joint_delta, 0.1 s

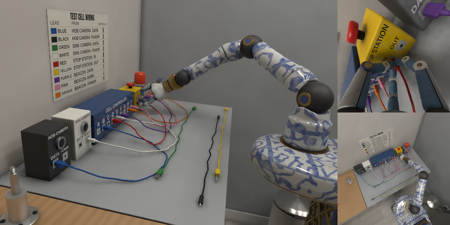R joints 48 61 38 78 38 2 100, 766 -232 53, 81 3 -58, -58 -1 -82, 5, tips 0 -5 140, 12 5 144, -13 5 143. Torso joints 525. Base. Camera 317 974 433, 23 -92 -32, -96 -26 7

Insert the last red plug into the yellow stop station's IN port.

R485508488478503507504514t500515490i469484474m531485474 B500500500
